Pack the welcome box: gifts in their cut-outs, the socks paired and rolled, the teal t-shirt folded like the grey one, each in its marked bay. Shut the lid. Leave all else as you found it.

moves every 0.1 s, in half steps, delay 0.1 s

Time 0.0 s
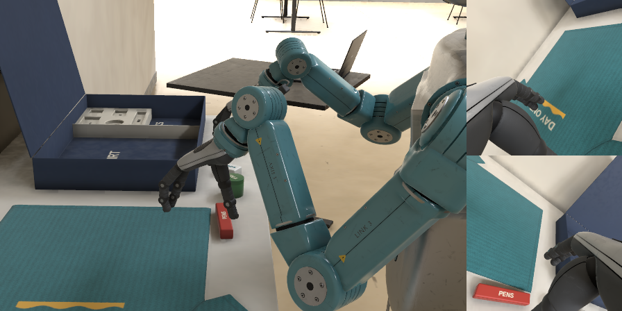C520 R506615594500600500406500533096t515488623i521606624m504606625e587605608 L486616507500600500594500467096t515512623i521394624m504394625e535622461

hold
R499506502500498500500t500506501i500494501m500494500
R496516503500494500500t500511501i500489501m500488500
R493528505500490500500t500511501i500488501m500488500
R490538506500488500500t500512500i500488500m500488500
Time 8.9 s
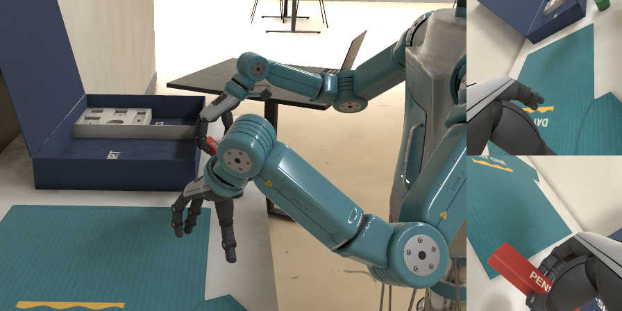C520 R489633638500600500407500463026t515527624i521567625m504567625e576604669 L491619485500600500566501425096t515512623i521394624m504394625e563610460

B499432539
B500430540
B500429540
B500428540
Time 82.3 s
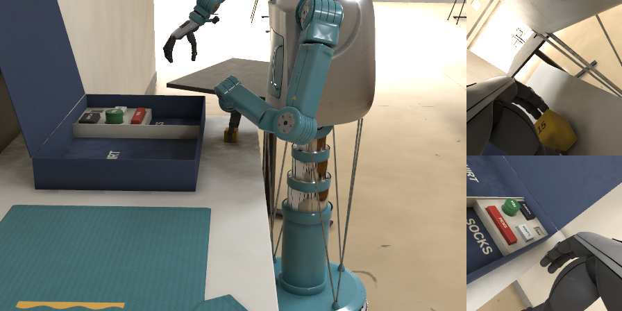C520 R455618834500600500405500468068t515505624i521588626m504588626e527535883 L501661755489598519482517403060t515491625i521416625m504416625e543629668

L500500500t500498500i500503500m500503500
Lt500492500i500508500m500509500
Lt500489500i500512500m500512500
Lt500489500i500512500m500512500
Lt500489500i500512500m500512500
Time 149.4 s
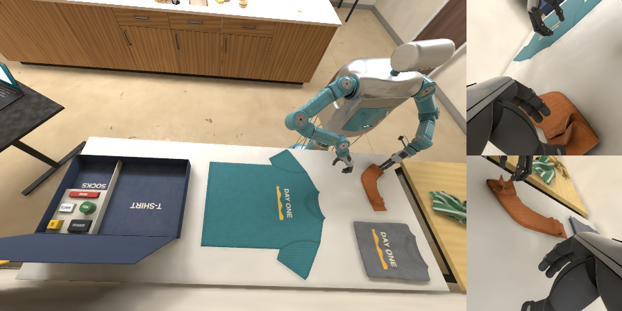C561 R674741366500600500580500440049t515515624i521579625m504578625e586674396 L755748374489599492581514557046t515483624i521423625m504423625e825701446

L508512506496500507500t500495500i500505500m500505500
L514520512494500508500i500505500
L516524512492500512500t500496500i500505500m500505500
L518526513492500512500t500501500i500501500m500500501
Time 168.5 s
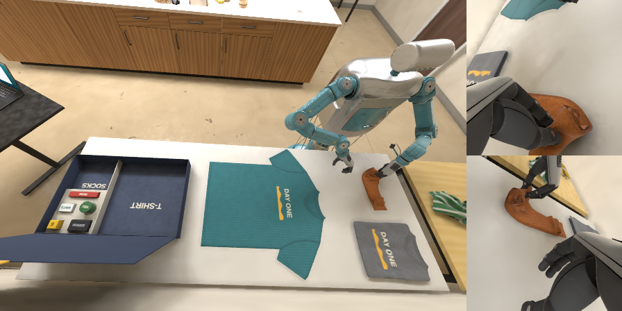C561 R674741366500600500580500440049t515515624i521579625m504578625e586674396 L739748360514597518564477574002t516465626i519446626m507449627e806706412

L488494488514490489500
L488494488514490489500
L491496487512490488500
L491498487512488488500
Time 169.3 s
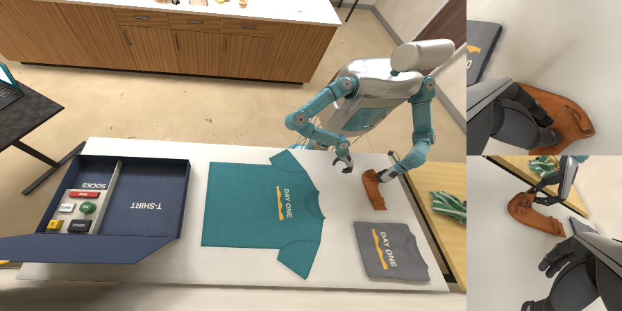C561 R674741366500600500580500440049t515515624i521579625m504578625e586674396 L736747354524588541546453575002t515465626i519447626m507449627e792703399

L494506481513488491500
L494506481514486494500
L494506481514486494500
L494508481513488491500e469476473
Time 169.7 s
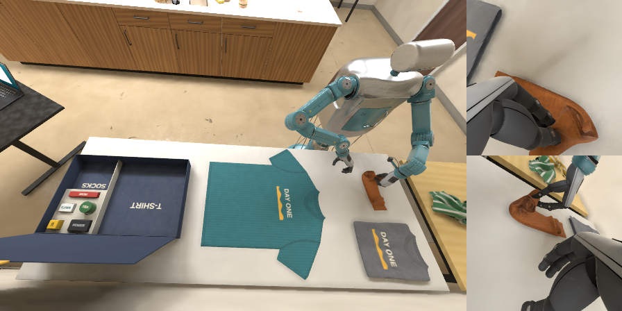C561 R674741366500600500580500440049t515515624i521579625m504578625e586674396 L735748351524582552536442574002t516465626i521447626m507449627e784701394

L494512481513488491500e472470471
L496518480514488494500e467476477
L497524483513490495500
L498524486512492495500
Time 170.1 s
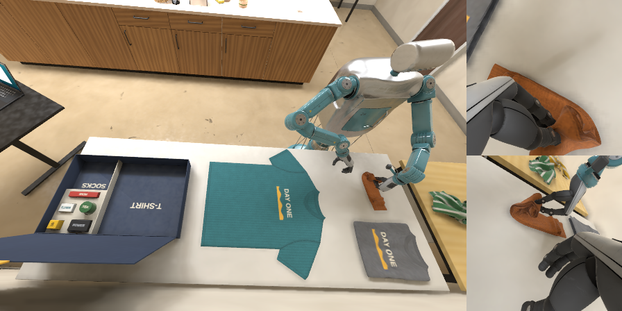C561 R674741366500600500580500440049t515515624i521579625m504578625e586674396 L734751347523574563526433569002t516465626i521447626m507449627e777696388

L498520490509494495500
L499514493505496498500
L499508497503498499500
hold
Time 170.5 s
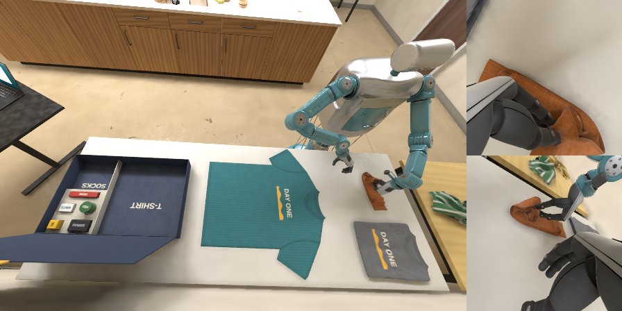C561 R674741366500600500580500440049t515515624i521579625m504578625e586674396 L733755345522569568522428566002t516465626i521447626m507449627e770694386

L500500500
hold
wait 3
L499500497500496500500
L500500496500492500500
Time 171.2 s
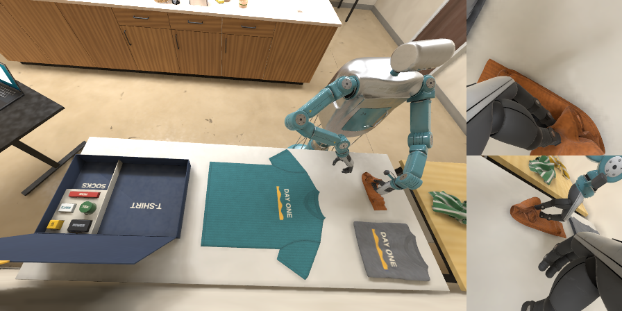C561 R674741366500600500580500440049t515515624i521579625m504578625e586674396 L733755345522569568521428566002t516465626i521447626m507449627e770694386

L500500491497490501500
L501502489497488501500
L501502489497486501500
L500502491497486501500
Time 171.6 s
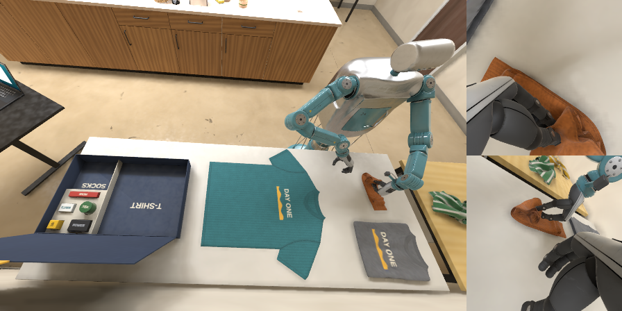C561 R674741366500600500580500440049t515515624i521579625m504578625e586674396 L733755344517570569517429568002t515465626i521447626m507449627e770694386

L500502491498486499500
L500502491498488499500
L499500493497492501500
L500500496499494502500
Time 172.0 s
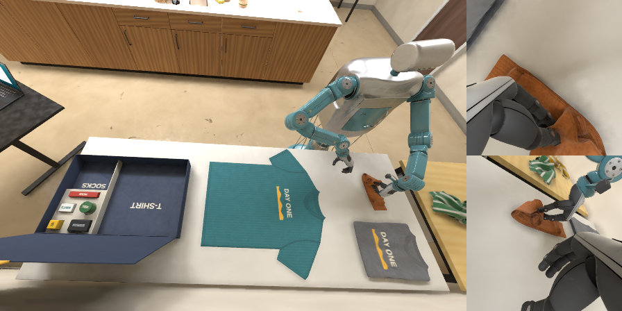C561 R674741366500600500580500440049t515515624i521579625m504578625e586674396 L733755342510571569510430571002t515465626i521447626m507449627e769694386

hold
hold
hold
L500502500t503469487i498516492m498510494
L501504498t501483494i499505497m498501497
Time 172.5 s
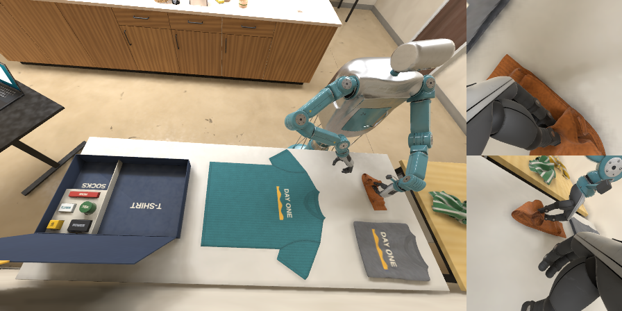C561 R674741366500600500580500440049t515515624i521579625m504578625e586674396 L733755341508572569509430571002t515465626i521447626m507449627e769694386

L501504498t501500497i501490500m498489498
L499502497t501507498i503487500m499488499
L500500496498500499500t501509498i502489499m499488499
L499498493496500500500t500509500m500492500
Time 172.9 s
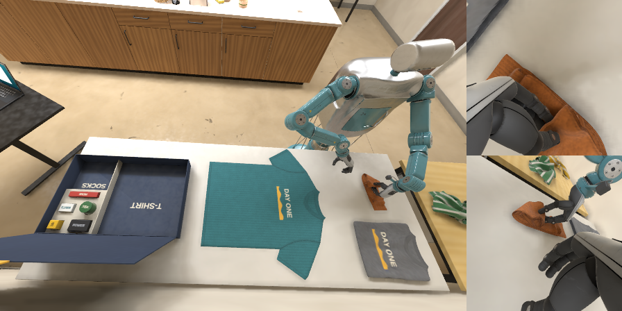C561 R674741366500600500580500440049t515515624i521579625m504578625e586674396 L733756341508572569509430571015t515467624i521437626m504438625e769694386

L498496490496500500500t500503500i500499499m500497500
L497492487496500500500i500501501m500500501
L498486486493500501500
L499484484490500502500i500501500m500501500
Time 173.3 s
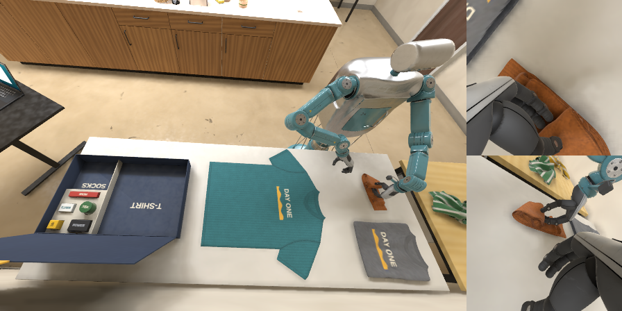C561 R674741366500600500580500440049t515515624i521579625m504578625e586674396 L732755338508574567509433574024t515473624i521434625m504434625e768693385

L501490489
L500496496
hold
hold
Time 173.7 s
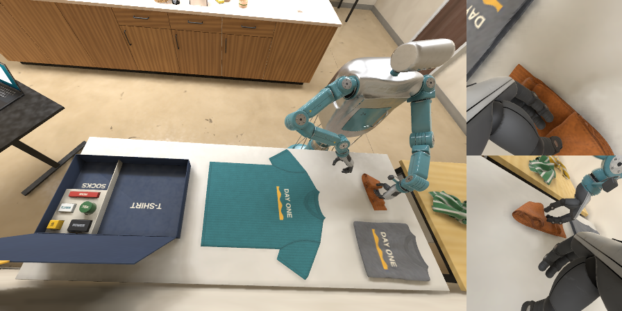C561 R674741366500600500580500440049t515515624i521579625m504578625e586674396 L732753336508577564509436576023t515472624i521435625m504434625e769692385

L500492500496502500500t500504500i500496500m500496500
L501484503488502501500t500509500i500490500m500490500
L502476505481504502500t500511500i500489500m500489500
L501470507476506504500
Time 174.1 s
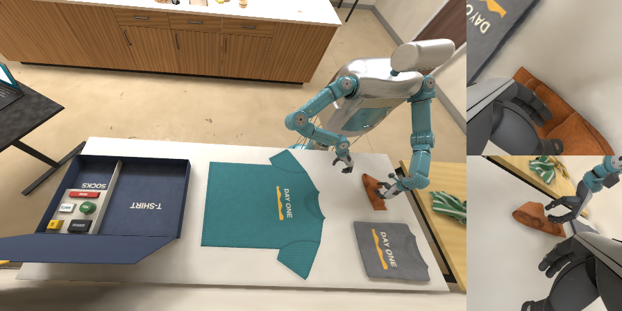C561 R674741366500600500580500440049t515515624i521579625m504578625e586674396 L732751336508580559511440580034t515478624i521429625m504428625e772693386

L500468509475506506500
L502474514475506506500
L503484517475508506500
L505494522477508506500
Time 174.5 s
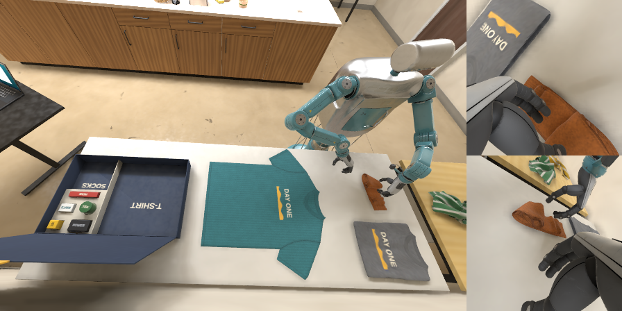C561 R674741366500600500580500440049t515515624i521579625m504578625e586674396 L732746338508589544516455588045t515484624i521423625m504423625e783697390

L505498522476508508500e549516531
L505498522476506508500
L506498525476506508500
L506498525476508508500
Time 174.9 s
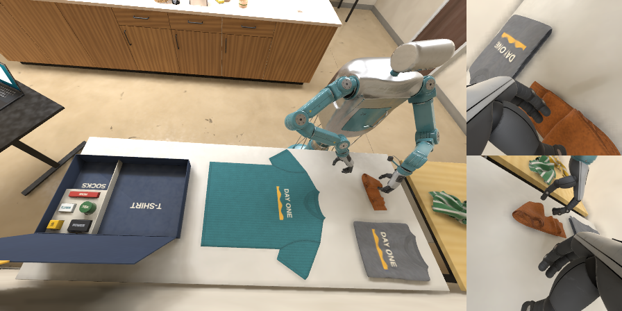C561 R674741366500600500580500440049t515515624i521579625m504578625e586674396 L733745342504597525523475594046t515484624i521423625m504423625e793701397

L506498523474508507500
L505498522474508507500
L505498522477506506500
L506498523477506506500
